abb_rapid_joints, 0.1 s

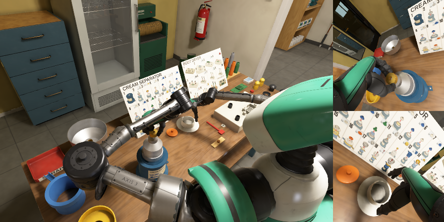R joints 93 26 -103 65 73 -40 30, 696 -94 812, 0 0 -100, 94 34 0, 96, tips 15 -9 124, 24 102 125, 7 102 125, -10 41 66, -22 39 59. L joints 106 57 -84 129 66 -114 113, 454 215 1005, -1 0 -100, -66 -75 1, 26, tips 16 -25 124, 25 -67 125, 6 -65 125, -10 -42 56, -22 -42 51. Torso joints 220. Camera -80 401 1586, 70 -31 -64, -36 -93 6
T_ROB_R: MoveAbsJ [93.1,25.7,-102.6,64.6,73.4,-39.7,29.9], vmax, fine, tool0;
T_ROB_R: g_MoveTo 96.0;
T_ROB_R: Set_thumb [14.7,-9.1,123.6];
T_ROB_R: Set_index [23.9,102.3,124.9];
T_ROB_R: Set_middle [6.5,102.4,125.2];
T_ROB_R: Set_ring [-9.7,40.5,65.7];
T_ROB_R: Set_little [-21.8,39.4,59.1];
T_ROB_L: MoveAbsJ [105.6,56.8,-84.1,129.0,66.0,-113.9,112.7], vmax, fine, tool0;
T_ROB_L: g_MoveTo 26.0;
T_ROB_L: Set_thumb [15.8,-24.8,124.3];
T_ROB_L: Set_index [24.8,-66.6,125.5];
T_ROB_L: Set_middle [6.3,-64.9,124.7];
T_ROB_L: Set_ring [-10.5,-42.0,56.2];
T_ROB_L: Set_little [-22.0,-41.5,51.1];
Set_torso [219.9];

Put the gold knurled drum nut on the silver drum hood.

T_ROB_R: MoveAbsJ [93.1,25.6,-102.6,64.6,73.4,-39.7,29.9], vmax, fine, tool0;
T_ROB_R: g_MoveTo 95.4;
T_ROB_R: Set_thumb [14.8,-9.1,123.6];
T_ROB_R: Set_middle [6.4,102.9,124.7];
T_ROB_R: Set_ring [-9.8,40.5,65.8];
T_ROB_R: Set_little [-20.9,39.5,58.4];
T_ROB_L: MoveAbsJ [105.5,57.1,-84.0,129.2,65.9,-113.7,112.6], vmax, fine, tool0;
T_ROB_L: g_MoveTo 10.9;
T_ROB_L: Set_thumb [17.9,-41.9,120.1];
T_ROB_L: Set_index [21.8,-55.6,122.5];
T_ROB_L: Set_middle [6.0,-58.1,122.1];
T_ROB_L: Set_ring [-10.7,-42.2,56.0];
T_ROB_L: Set_little [-21.4,-40.7,51.8];
